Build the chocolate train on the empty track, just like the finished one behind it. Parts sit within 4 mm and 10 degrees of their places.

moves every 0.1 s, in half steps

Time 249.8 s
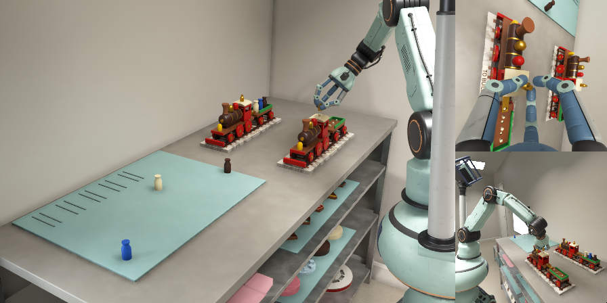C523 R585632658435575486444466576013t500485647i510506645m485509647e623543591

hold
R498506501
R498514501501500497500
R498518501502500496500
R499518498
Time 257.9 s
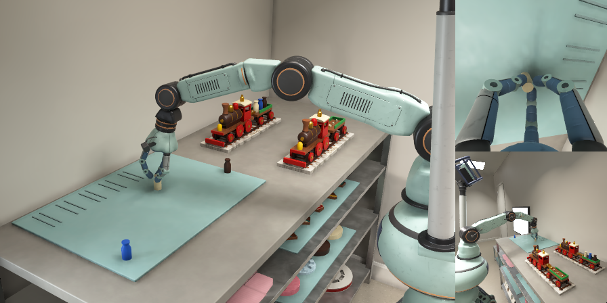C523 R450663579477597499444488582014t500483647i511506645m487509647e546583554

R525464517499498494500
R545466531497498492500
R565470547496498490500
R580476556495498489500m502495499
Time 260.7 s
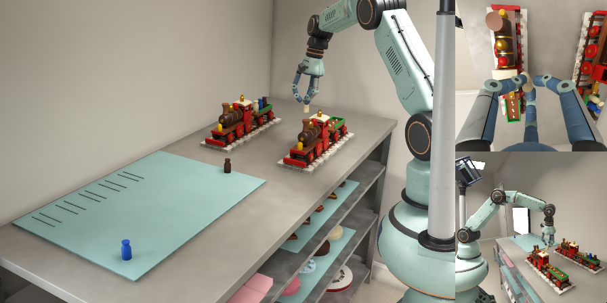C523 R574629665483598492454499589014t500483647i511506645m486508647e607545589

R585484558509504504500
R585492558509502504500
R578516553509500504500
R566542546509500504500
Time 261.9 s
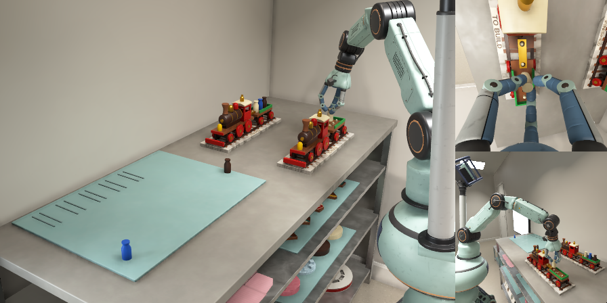C523 R599644682478598502456488589014t500483647i511506645m486508646e618553600

hold
R500508500503500498500
R502516499504500495500
R501520497
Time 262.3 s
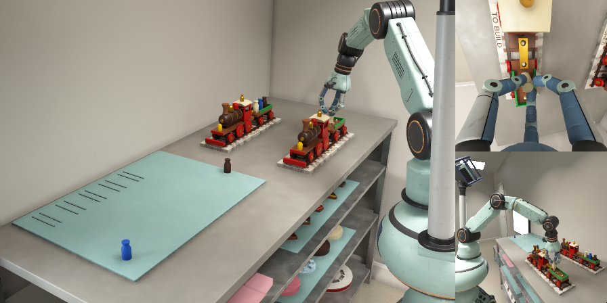C523 R599646682480598503455488589014t500483647i511506645m486508646e618553599

R500518500502500499500
R500518500
R500518500
hold
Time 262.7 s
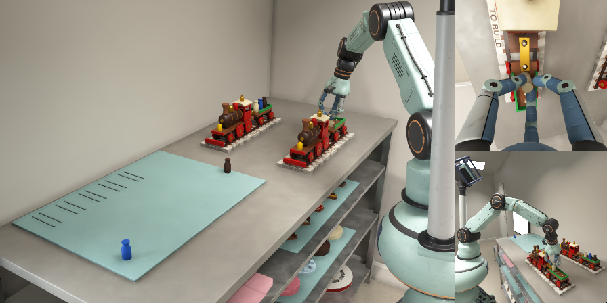C523 R599650682480598504455487589014t500483647i511506645m486508646e617554600

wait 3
R500500500
hold
hold
Rt500502499m501498499
Rt500501500m501500500
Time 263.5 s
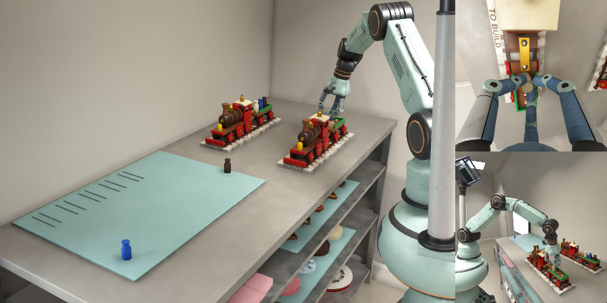C523 R599650682480598504455487589014t500484646i511506645m485509646e617554600

Rt500498500i502501500m498501500
Rt500495500i504502500m496502500
hold
Ri504502500
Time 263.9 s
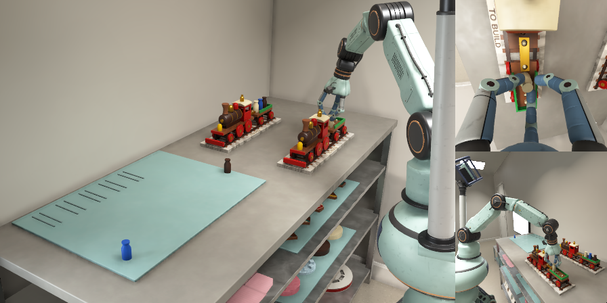C523 R599650682480598504455487589022t500479647i514508645m482510646e617554600

Ri504503501
hold
Ri503502501
Ri502501501
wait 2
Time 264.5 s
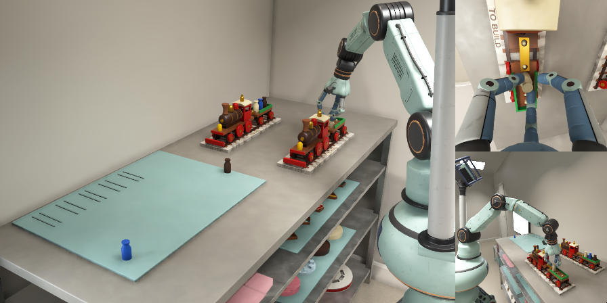C523 R599650682480598504455487589026t500479647i518510646m482511646e617554600

R500486500
R499468498
R496446498
R492430491499500498500
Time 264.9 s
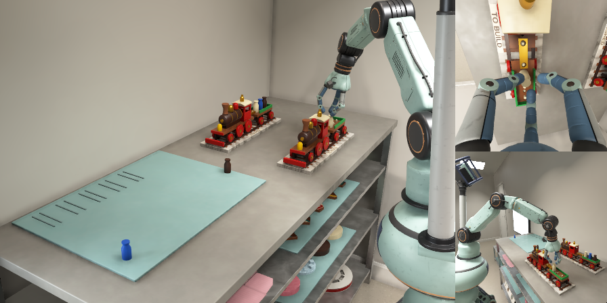C523 R599644682480598504456487589027t500479647i518510646m482511646e617552598

R480420475496500498500
R464424457492502498500
R449450440488504496500
R438476428487502494500
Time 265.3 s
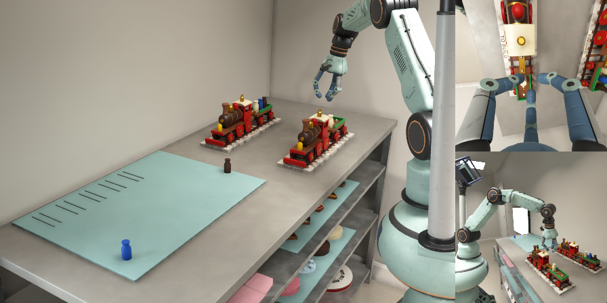C523 R591629672482598499457493590027t500479647i518510646m482511646e614544590

R435496422489502493500
R433508419489502493500
R433512419489500493500
R433512419489498493500
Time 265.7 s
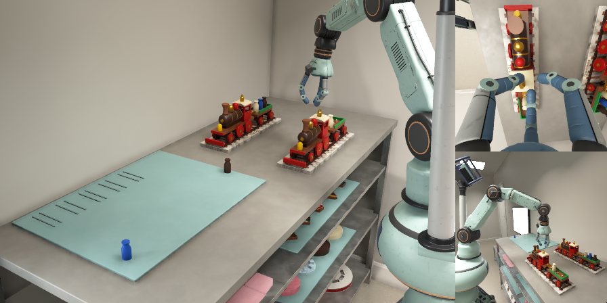C523 R577629655488599492458502591027t500479647i518510646m482511646e607538581

R433510419491498494500
R433512419493496493500
R432510417493494493500
R432512417496494493500
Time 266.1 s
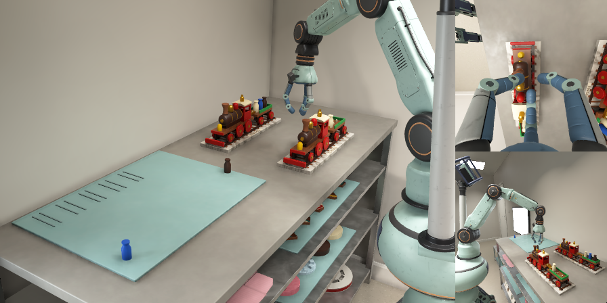C523 R562632636494599486455510589027t500479647i518510646m482511646e601535574

R434510421496496493500
R433510419496494493500
R433510419499492494500
R435512418500492496500
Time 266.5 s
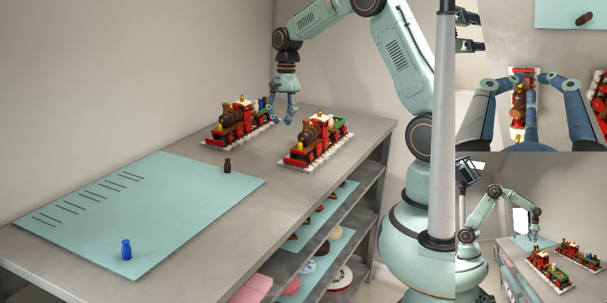C523 R548634618500599485452513587027t500479647i518510646m482511646e595534566

R435510418500492496500
R433510419501492497500
R433510419501492497500
R432510417501492497500
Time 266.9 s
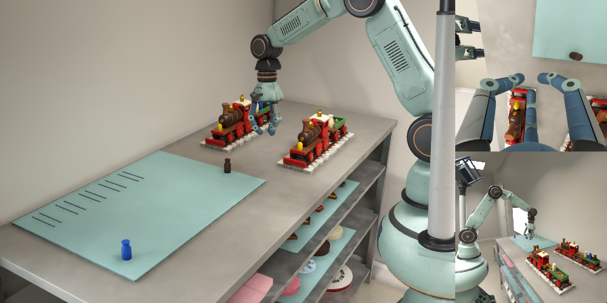C523 R533637600504599486447514584027t500479647i518510646m482511646e589534560

R433512419503492498500
R436510420504492500500
R434510416503492501500
R432510417504492502500
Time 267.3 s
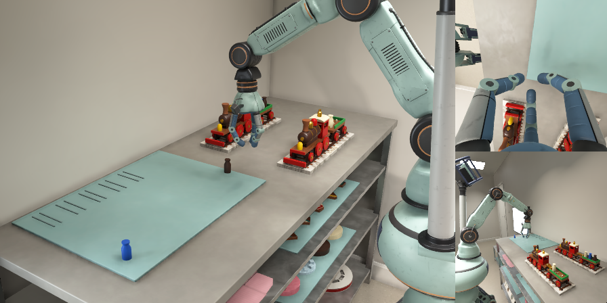C523 R518639582506599489442512581027t500479647i518510646m482511646e582535553

R433510419504492502500
R436510420505494504500
R436510420503496505500
R435508418504496507500
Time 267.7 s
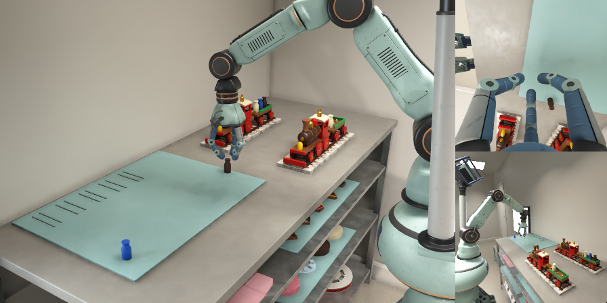C523 R504641564505600493438508578027t500479647i518510646m482511646e574538546

R435510418504496507500
R435510418504496507500
R432510417504498510500
R433508419504500510500
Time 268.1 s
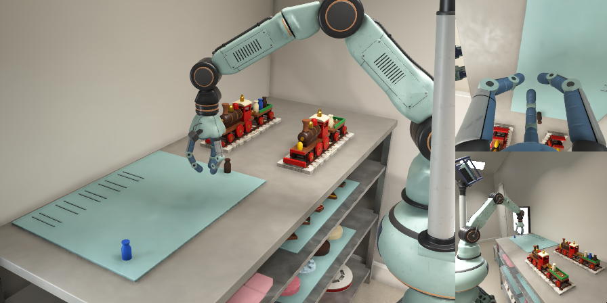C523 R489643546500600497436502577027t500479647i518510646m482511646e567543539

R435510418502500511500
R436510420503500512500
R436508420503502512500
R435508418501502513500
